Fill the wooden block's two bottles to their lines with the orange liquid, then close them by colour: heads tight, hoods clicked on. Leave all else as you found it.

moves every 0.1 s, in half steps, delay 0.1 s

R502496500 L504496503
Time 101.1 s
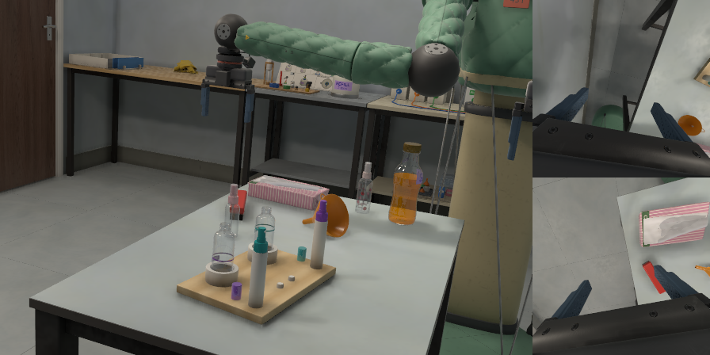C514 R480562642500600500593500464110e597516597 L623546497500600500407500536110e719538565

B501499497
B505495491
B510490482
B515485473
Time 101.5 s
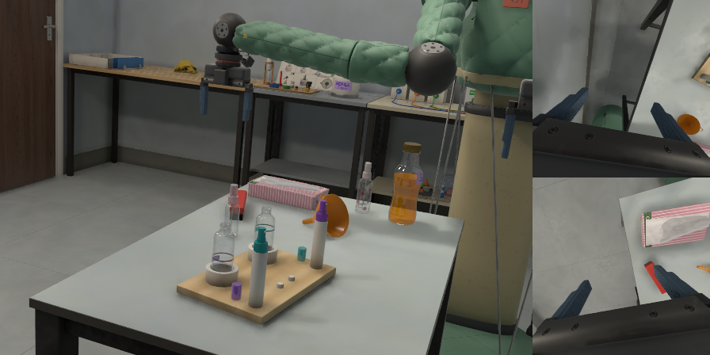C514 R477561646500600500592500461110e591516598 L616546498500600500408500539110e713538563

L494500501 B518481464
B521477458
B524475453
B526473451
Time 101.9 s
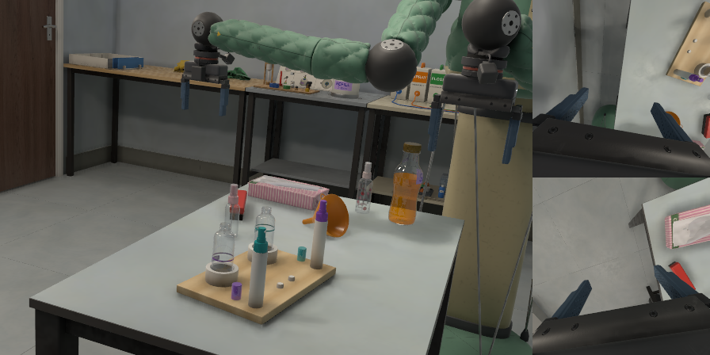C514 R458562667500600500587500451110e568516606 L580546504500600500413500549110e685538557

B526472449
R504496503 B525473451
B523475453
B522477457
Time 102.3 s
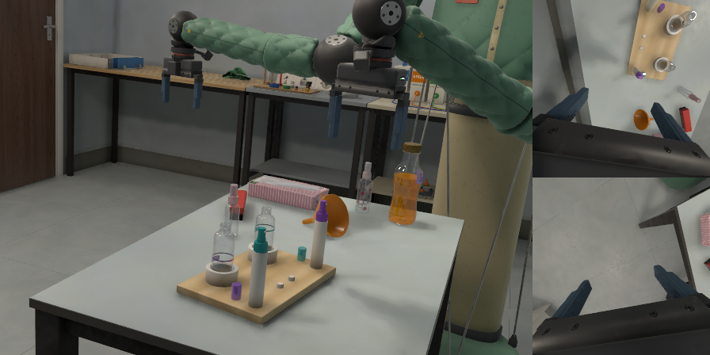C514 R441562695500600500579500439110e540516620 L537546517500600500421500561110e649538554

B518481464
B514485472
B509491482
B505496492
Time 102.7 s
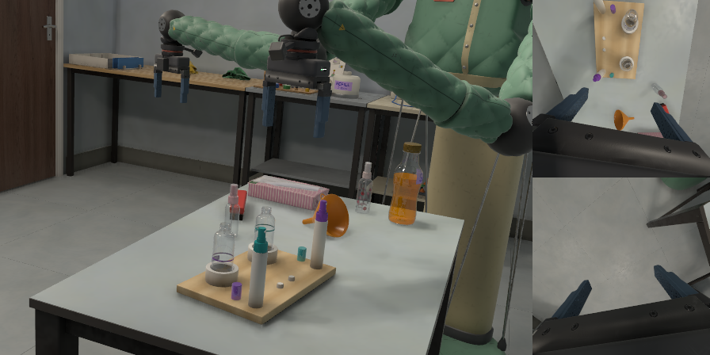C514 R432563713500600500574500433110e526515629 L514546527501600500426501567110e629538555

hold
hold
hold
hold
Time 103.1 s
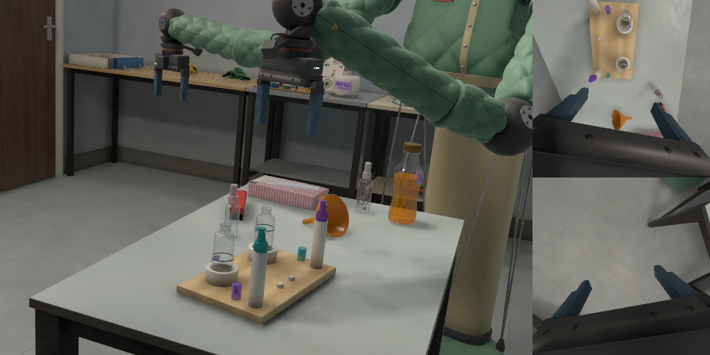C514 R433562713500600500574500432110e525516629 L514546527500600500426500568110e628538555

R500500502 L500498502
R502498500
R502496500502498502500
R498498502503496506500e503494494
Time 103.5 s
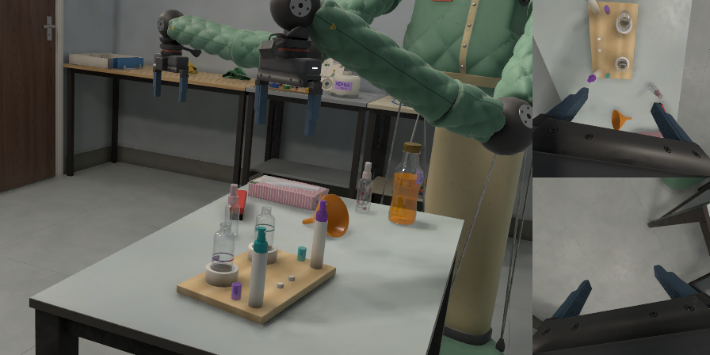C514 R432562714500600500574500433110e525516629 L513546527500600500426500568110e628538555

R494500503503494508500e501490492
R489502505505492511500e501486492
R487506508506490513500e503488490
R483508510510486516500e506482487
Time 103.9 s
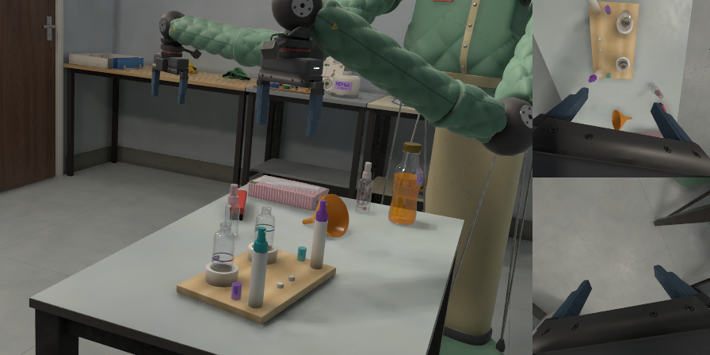C514 R430564714493600503577508437110e526513627 L514546527500600500426500568110e628538555

R481508509512486516500e506482485
R479506509514484518500e508478483
R479504509515482520500e509476481
R477502509517482521500e511474479
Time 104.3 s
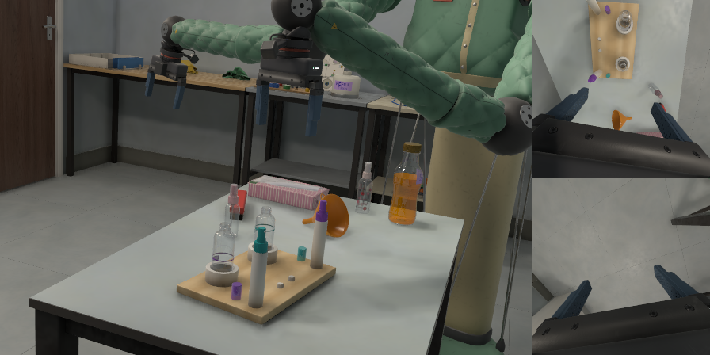C514 R425566717479597511582523448110e527508624 L513546527500600500426500568110e628538555

R476502511521482521500e511472479
R478500513525482522500e513470478
R480498511527484522500e515468476
R483496510529484522500e515466476
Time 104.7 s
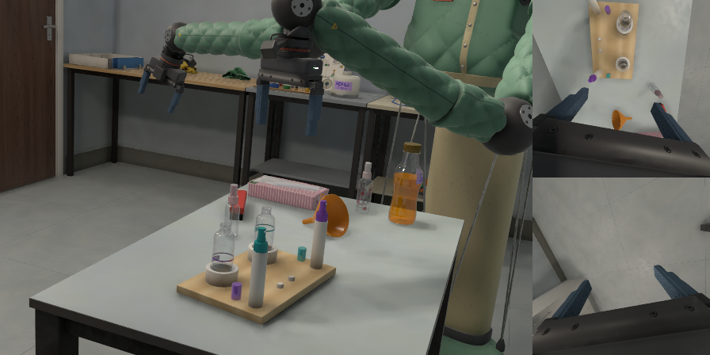C514 R420567719463590523583543464110e529501619 L514546527500600500426500568110e628538555

R484492510531484521500e515464476
R489492509534486519500e515462476
R493490505534488519500e515462478
R498490502534492517500e515460478
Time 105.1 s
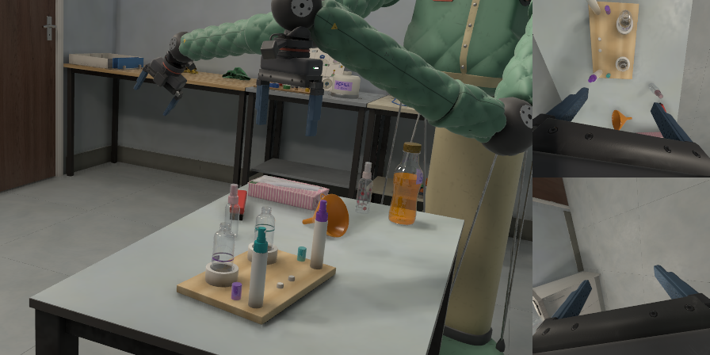C514 R416566720448577538578560485110e532493614 L514546527500600500426500568110e628538555

R502492498534494515500e515462480
R505494493534496515500e513462482
R509494491535498513500e511456481
R516492488535500511500e506454485
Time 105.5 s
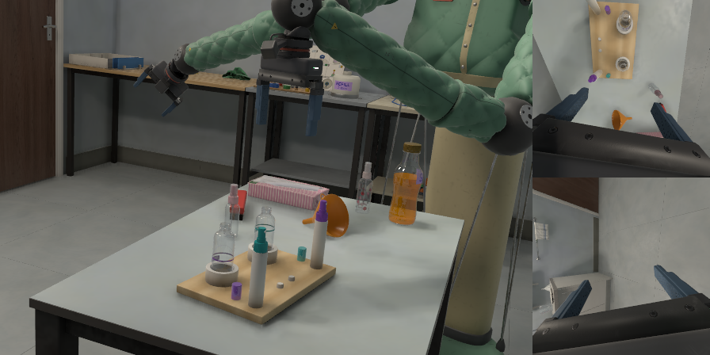C514 R417565719440560553572569503110e536488610 L514546527500600500426500568110e628538555

R520490485535502511500e502448486
R524488485533504509500
R529486482531504506500
R529484480529504506500
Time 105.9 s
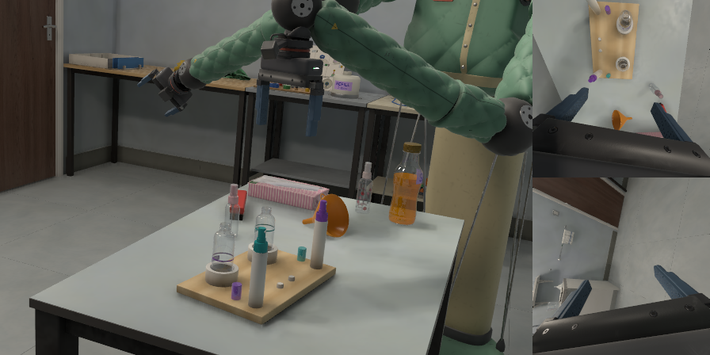C514 R421563715438542566568571519110e540481606 L514546527500600500426500568110e628538555

R533486480529506506500e495454493
R533482480528508504500e490456497
R535484479526508502500e495460495
R533482478522508501500e494466497
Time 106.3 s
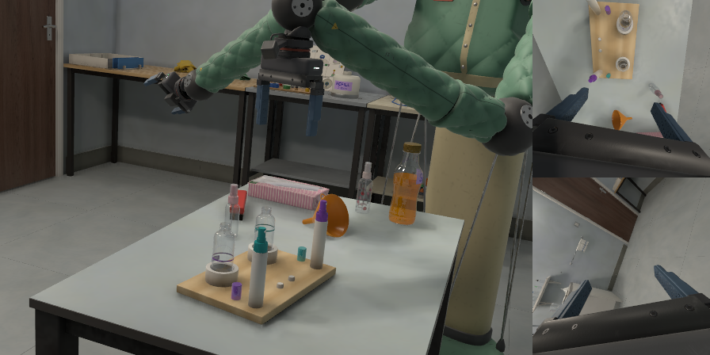C514 R427560710440526576567568530110e542475604 L514546527500600500426500568110e628538555

R533484480520506501500e496472497
R529484480518506502500e498478498
R527488483516506502500e496484499
R522488487514506502500e490486503
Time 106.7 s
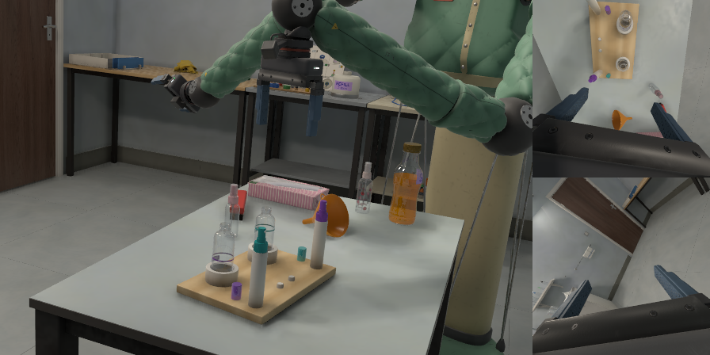C514 R433558706443515581568564536110e544470603 L514546527500600500426500568110e628538555

R519488491510504499500
R513490494508502499500
R511494495
R506498499502502500500
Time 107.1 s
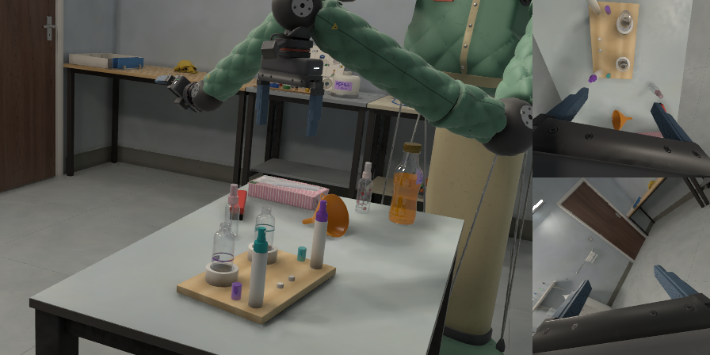C514 R436556704445511583569561538110e545469602 L514546527500600500426500568110e628538555

hold
hold
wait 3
R501496504
R501496506
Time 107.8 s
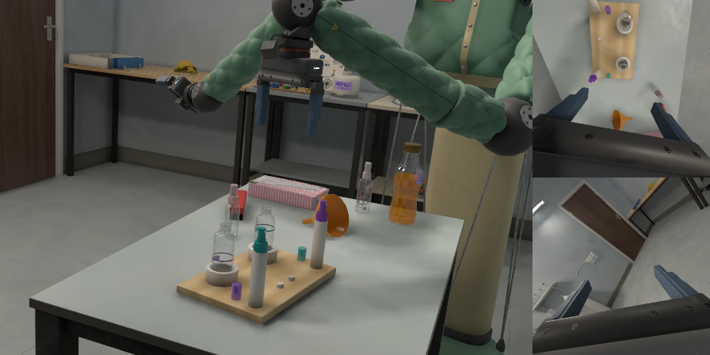C514 R436556703445510583569562538110e545468602 L514546527500600500426500568110e628538555

R503496506
hold
hold
hold
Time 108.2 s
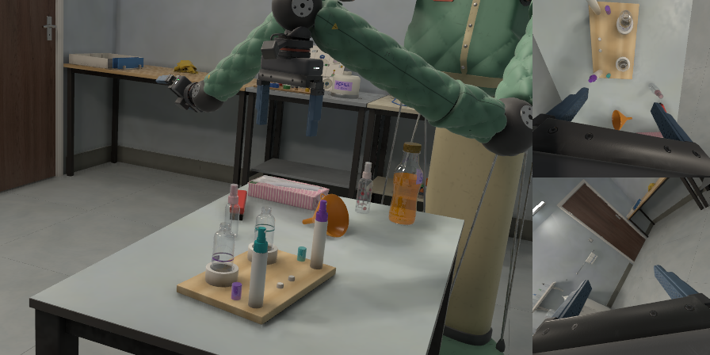C514 R436556704445510583569562538110e545468602 L514546527500600500426500568110e628538555

R482500501495494503495
R457506504491490509500
R420514507486482516500
R388516507481474522500
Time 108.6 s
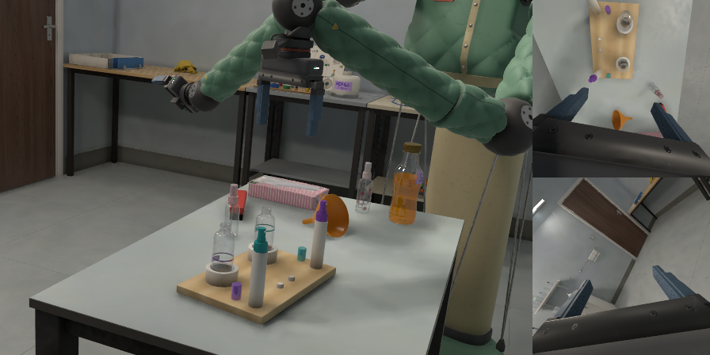C514 R428557705439511579563568538105e544475604 L514546527500600500426500568110e628538555

R366520506478466525500e468612540
R352520504476462527500e448606553
R344518501478458527500e430598567
R343516494480458528500e437610578
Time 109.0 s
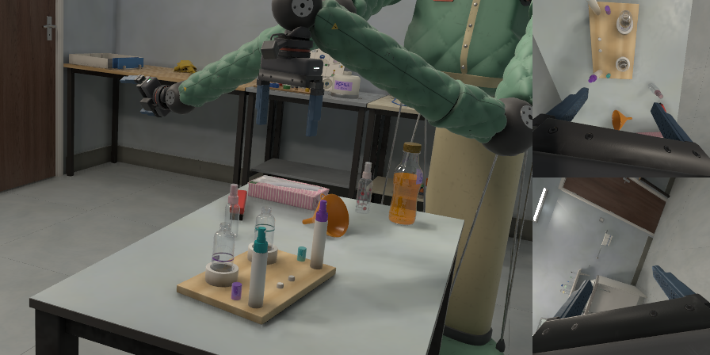C514 R398562705420509560539583539105e536497613 L514546527500600500426500568110e628538555

R342510486484454528500e442630595
R336506475488448529500e438638615
R372502474493454523500e451614606
R435498485e484586572
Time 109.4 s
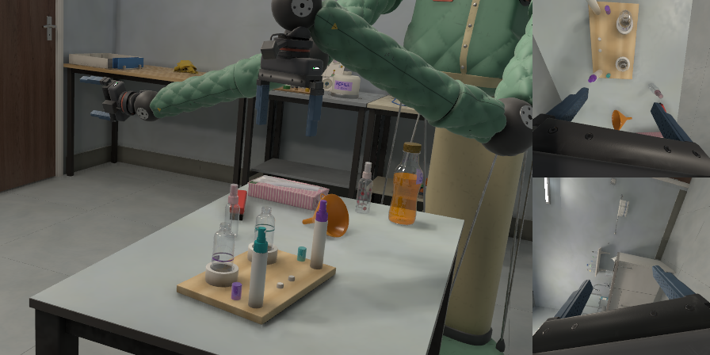C514 R366564702405497532511591539105e526521633 L513546527500600500426500568110e628538555

R487494492499490504500e516572543
Re526566534
Re521558535
Re517552537
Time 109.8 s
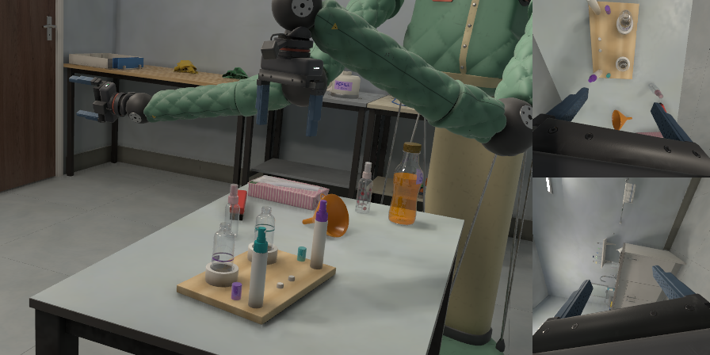C514 R365564701404496528508592539105e532536640 L514546527500600500426500568110e628538555

Re511544536
R503496505e509538534
Re506528527
Re501520520
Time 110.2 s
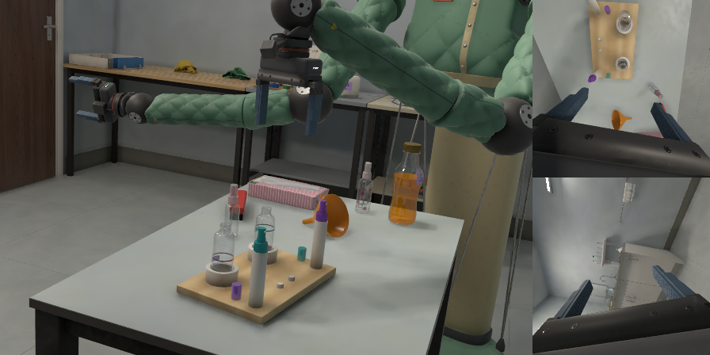C514 R364565701404496528508592539105e537548648 L513546527500600500426500568110e628538555

Re496512516
R504494503e494506513
Re491500509
Re491498505
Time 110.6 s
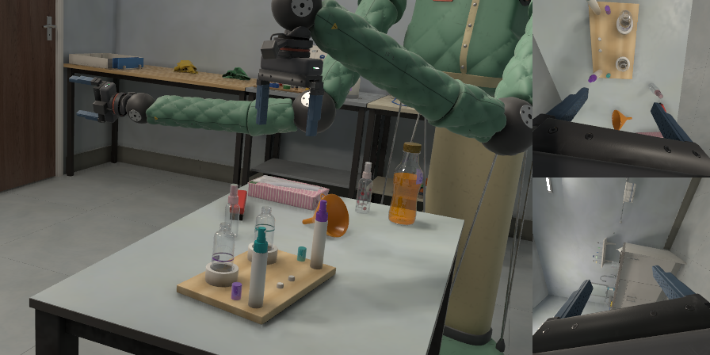C514 R364565701404496528507592539105e539553654 L514546527500600500426500568110e628538555

R493492495502494502500 L504498503500502500460
R467488477505478507500 L507498505500506500460
R445486462511464510500 L513498510500510500460e505492491
R449488457513460508500 L516496514500512500460e510492485
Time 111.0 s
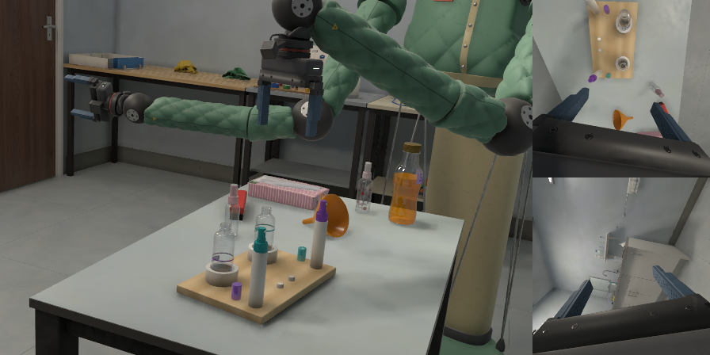C514 R358563696402491515499590543105e537564672 L514547528500600500429500570086e629538554

R480484453516464504500 L518496517500516500478e514492484
R507484448518466500500 L522500519500520500500e519490480
R520482444520466501500 L526500518500522500500e524484473
R530482446520468499500e473510696 L528498520502524500500e526480469
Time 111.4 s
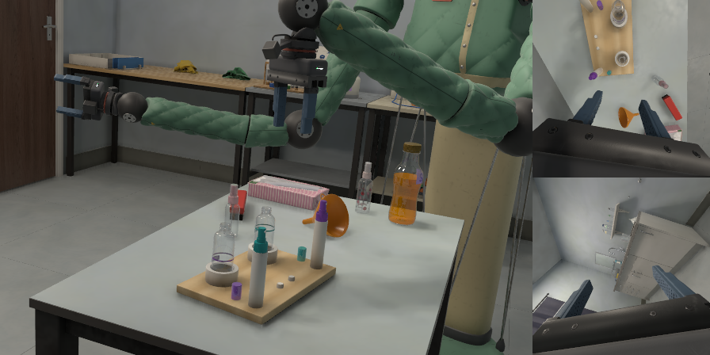C514 R356561686401490491486585552105e536575710 L518547532501600499439501579064e635537550

R552484445523468497500e472494700 L529500526502530500500e531478466
R570484443525468495500e473476694 L530500530502532500500e533474464
R585484437525466493500 L536500533500536500500e538470461
R608482434527466492500 L541498538500540500500e543462455
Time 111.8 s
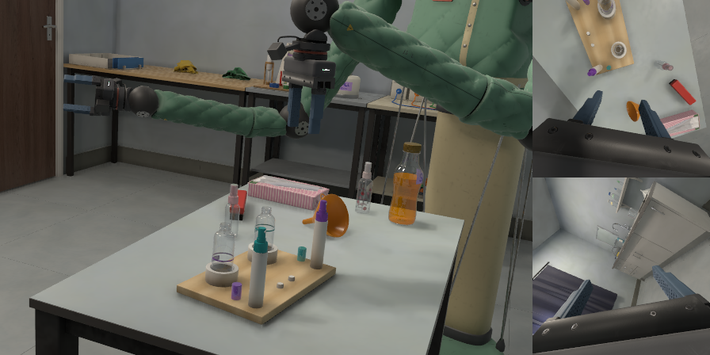C514 R368559674405497469478576561105e532571751 L524547537500600499458501591064e644532542

R637484430527464492500 L547500543502548500500e548452448
R655490431527464492500 L550500547502552500500e548444446
R667490434525466493500 L552500550502554500500e546436448
R672492441523468493500 L554500550502554500500e543438453
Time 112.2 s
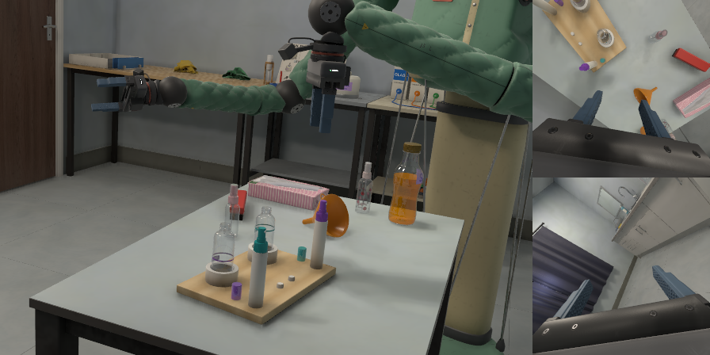C514 R398557660415510449467565568105e527555785 L534548547500600499493501600064e656521530

R673494445519470495500 L554500550502556500500e536462471
R675494447519472497500e458412573 L555502552502556500500e532484484
R674496451516474500500e433386563 L553502554502556500500
R671496459514476502500e441406544 L551502552500556500500
